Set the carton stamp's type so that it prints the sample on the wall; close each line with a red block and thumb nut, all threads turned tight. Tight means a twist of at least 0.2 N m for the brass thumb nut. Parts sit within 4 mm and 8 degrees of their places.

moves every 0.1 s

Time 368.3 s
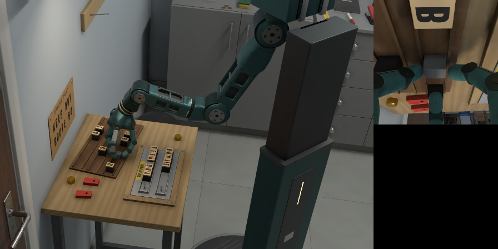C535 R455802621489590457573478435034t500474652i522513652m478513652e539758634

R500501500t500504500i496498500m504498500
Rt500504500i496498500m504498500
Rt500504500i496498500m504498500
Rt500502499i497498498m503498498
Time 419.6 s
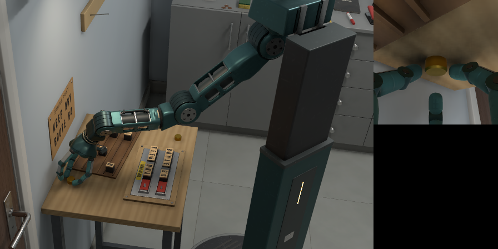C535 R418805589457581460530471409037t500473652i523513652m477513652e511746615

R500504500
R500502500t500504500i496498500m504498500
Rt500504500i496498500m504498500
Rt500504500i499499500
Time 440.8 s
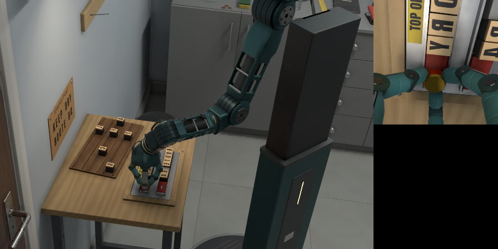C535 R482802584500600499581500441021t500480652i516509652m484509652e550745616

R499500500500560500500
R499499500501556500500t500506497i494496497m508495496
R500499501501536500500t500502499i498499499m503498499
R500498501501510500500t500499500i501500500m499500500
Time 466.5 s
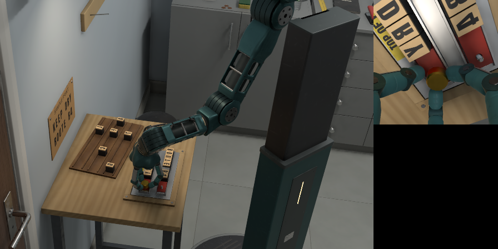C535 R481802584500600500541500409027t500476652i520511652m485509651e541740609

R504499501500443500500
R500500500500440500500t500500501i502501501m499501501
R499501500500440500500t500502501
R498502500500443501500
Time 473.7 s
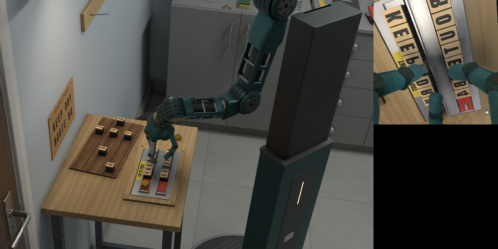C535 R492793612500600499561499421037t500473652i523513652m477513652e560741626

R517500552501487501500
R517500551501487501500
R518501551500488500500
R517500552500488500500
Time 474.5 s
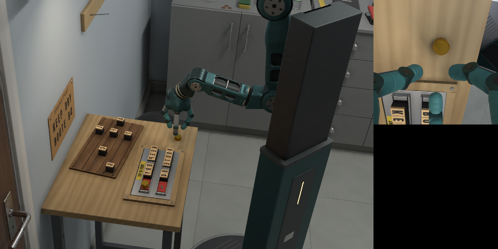C535 R507794654499600499584501446037t500473652i523513652m477513652e586741631

R507519523501495500500
R503522511
R501519504501499500500
R500511500
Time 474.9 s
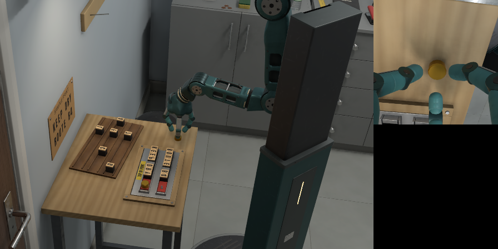C535 R508802658499600500586501449037t500473652i523513652m477513652e586741629

hold
hold
R501501500
R501505500
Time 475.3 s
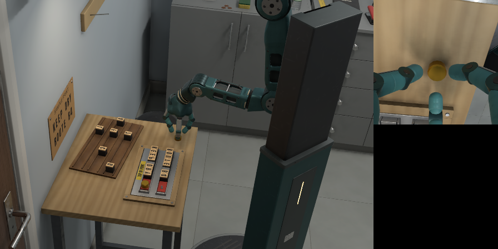C535 R508803658499600500586501449037t500473652i523513652m477513652e587741629

R501509500500500499500
R501511500
R501511500t500502500i498499500m502499500
R500508501t500505500i497498500m504498500
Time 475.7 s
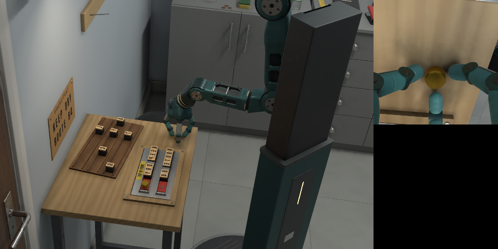C535 R509807658500600500586500449036t500473652i523513652m477513652e586741629

R500504501
R500502500t500505500i496498500m504498500
Rt500505500i496498500m504498500
Rm504498500
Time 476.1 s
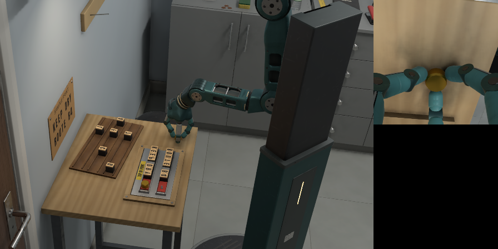C535 R508808658500600500586500449025t500480652i519511652m482510652e586741629

Rt500501500i499500500m501500500
Rt500503498i496497498m504498498
R500500500t500506497i491495496m507496496
R500498500t500508496i490494495m509495495
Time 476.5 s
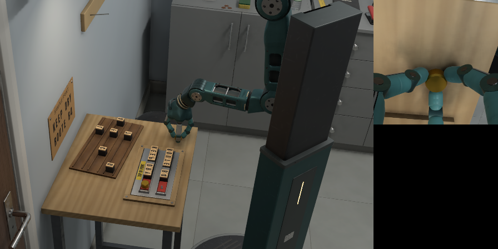C535 R508808658500600500586500449022t500481652i518510652m484509651e586741629

R500489500500498500500
R500479499500496500500t500508497
R499470493500494500500
R498468484500492500500
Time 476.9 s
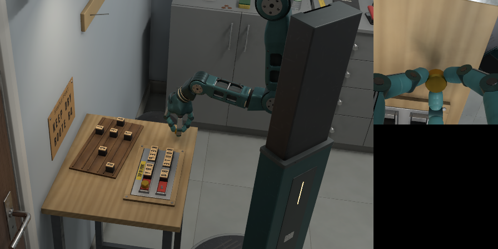C535 R508798656500600500589501455021t500482652i517510652m484509651e587741629

R495478467500491500500i491494495
R493492453500491500500
R491499445500490500500
R490501444499490500500
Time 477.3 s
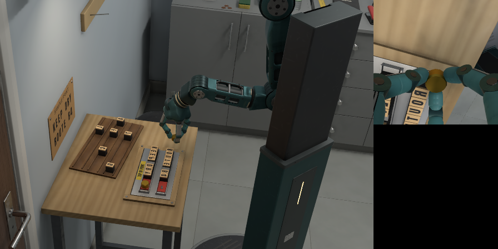C535 R505794637499600501595501468021t500482652i517510651m484509651e588740633

R490501444499491500500
R491500445499491500500
R491499445499491500500
R491500444499491499500
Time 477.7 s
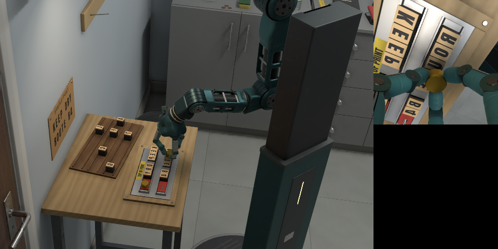C535 R501794614499600501598501481021t500482652i517510651m484509651e580741636

R491500444499491499500
R490500444499490500500
R491500445499490500500
R492501449499491500500
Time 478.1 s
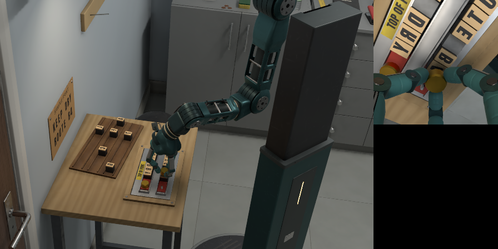C535 R497795590500600500600500495021t500482652i517510651m484509651e568742630

R494507465500494500500
R497512481500497500500
R499509493499499500500
R500503499i491494496m508495497
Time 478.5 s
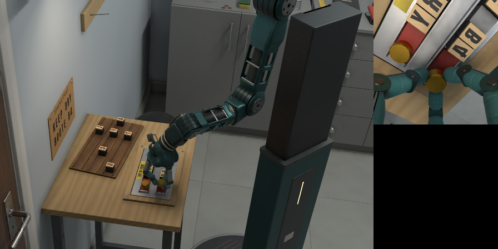C535 R495798582500600500600500499021t500482652i517510651m484509651e563741625

hold
hold
R501502500i491493496
R502504501i491493495
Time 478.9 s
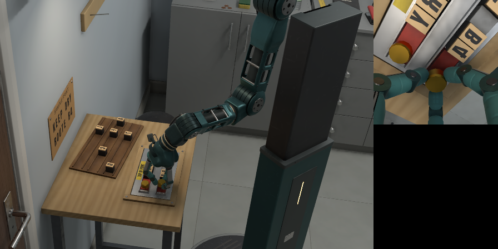C535 R495799583500600500600500499021t500482652i517510652m484509652e563741625

R502505501i491493495
R501505501i491493495
R500505501i491493496
R500505501i491493496
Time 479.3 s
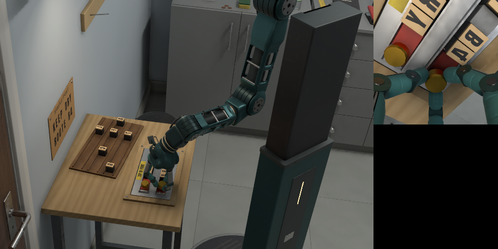C535 R496801583500600500600500499021t500481652i517510652m484509652e564741626

Ri492493496
Ri492493496
Ri492493496
Ri492493496
R500500501500504500500i492493496
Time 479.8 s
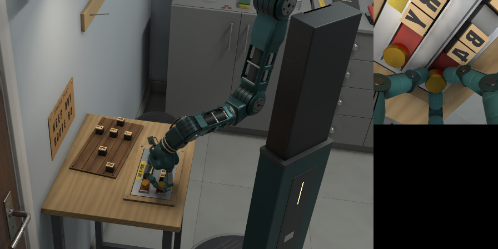C535 R496801583500600500600500498021t500481652i517510652m484509652e564741626

R500500501500523500500i492493496
R500500501500544500500i492493496
R499500500500556500500i493493496m508494496
R499500500501560500500i493493496m508494496
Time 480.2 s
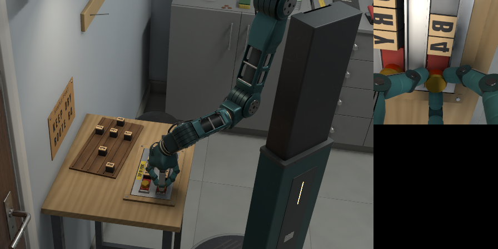C535 R496801583500600499580500440021t500481652i517510652m484509652e559740620

R500500500501560500500i492493496m508494496
R500500501500556500500t500506498i494495497m506496497
R499499501500536500500t500502499i498498499m502499499
R499498501501509499500t500499500i501500500m499500500
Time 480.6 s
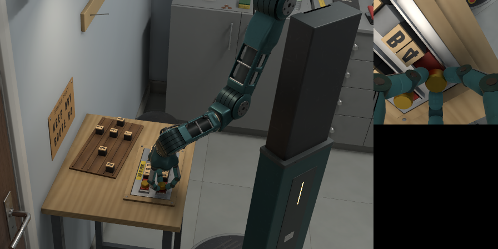C535 R496801583499600500528500404022t500481652i518510652m483510652e549736611

R500499501500478499500m499501500
R500499500499454500500t500498500i501501500m498501500
R501499501500443500500t500498500i501501500m498501500
R501499500500440501500t500499500i498499500m502499500
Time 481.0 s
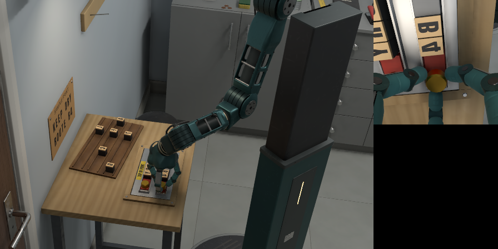C535 R496801583500600500580500440027t500479652i519511652m481511652e555739617

R500501500500440500500t500502499i498499499m503498499
R500502500500444501500t500506498i493496497m507496497
R499501500499465501500t500509497i490494495m510494495
R500500500499491501500t500508497m510494495
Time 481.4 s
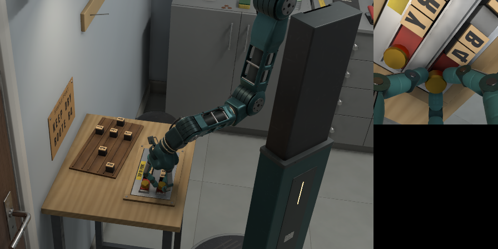C535 R495801583500600501600500499022t500481651i516509651m483510652e563741625

R500500500499522500500m510494495
R501500500499545500500t500504499i495497498m507496497
R500500500500557500500i496498498
R500500499500559500500t500505498i495497498m508495497
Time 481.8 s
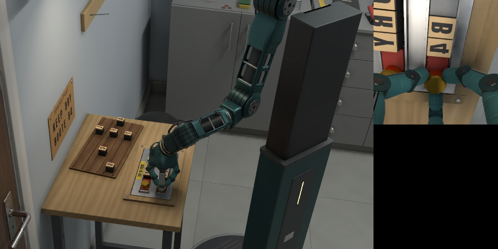C535 R496802583500600500585500448021t500481652i516509651m483510652e558740620

R499499499500559500500t500506497i494497497m509495496
R499499499500555500500t500505498i494497498m507496497
R499499500500536499500t500502499i498499499m502499499
R499498500500510499500t500499500i501500500m499500500
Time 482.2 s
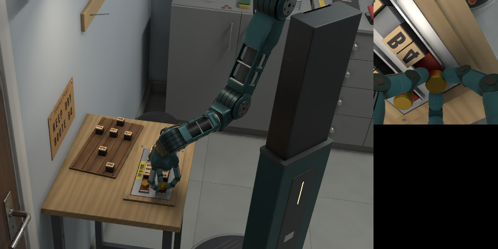C535 R496801583500600500529500404022t500481652i517510651m482510652e549736611

R499498499500478499500t500498500m499501500
R500499499500454500500t500497500i501501499m498501499
R501499500500443500500i501500499m498501500
R501500501500441500500t500502501i501501501m502499501
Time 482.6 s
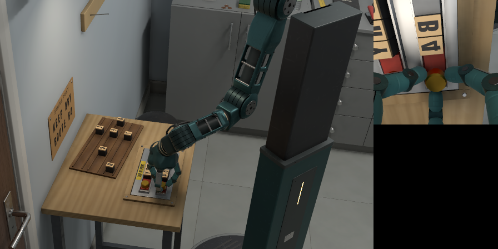C535 R496801583500600500580500441027t500478652i519511651m481511652e556739617

R500501501499441500500t500501500i499499500m502499500
R500502501499445500500t500505498i494497498m506496497
R500501500500465501500t500507496i490494495m510494494
R500501501500491501500t500507497
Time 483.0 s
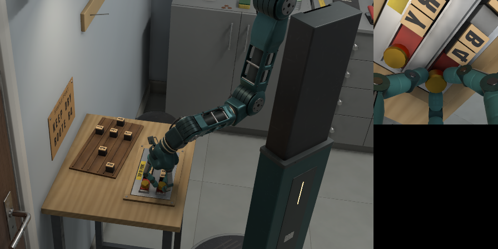C535 R496801583499600501600501499022t500481651i517510651m483510651e563741625

R500500500500522500500m509495496
R500500500500545499500t500504499i494497498m507496497
R500500500500557500500t500503499i496498499m506496498
R500500500500559500500t500504498i495497498m507496497
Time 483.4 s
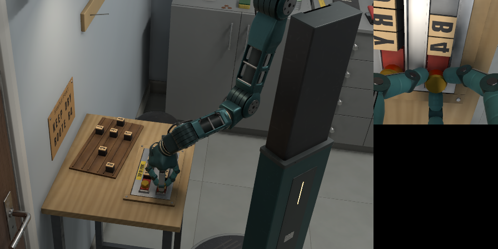C535 R496802583500600500580500440022t500481651i517510651m483510651e558740620

R500500500500560500500t500505498i493496497m508495497
R500500500500556500500t500504498i494497497m507496497
R500499501501535500500t500501499i498499499m502499499
R499498501501509500500t500499500i501500500m499500500
